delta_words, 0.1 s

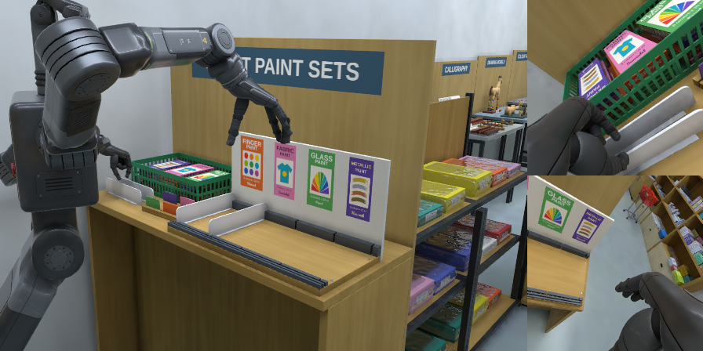R -12 208 1072, 0 100 0, 91 0 41, 96, tips 15 -12 123, 21 106 124, 4 106 125, -13 107 122, -28 104 102. L -537 520 1883, 8 99 7, -70 11 -71, 8, tips 15 -30 125, 16 -63 125, 6 -44 74, -10 -40 66, -22 -39 60. Base. Camera 613, 0 26 97, 100 -2 0

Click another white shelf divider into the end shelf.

R right 0 L left 8 down 10 away 5 ccw 1 close 1t500500500i500500500m500500499r500500500l500500500 B500500500
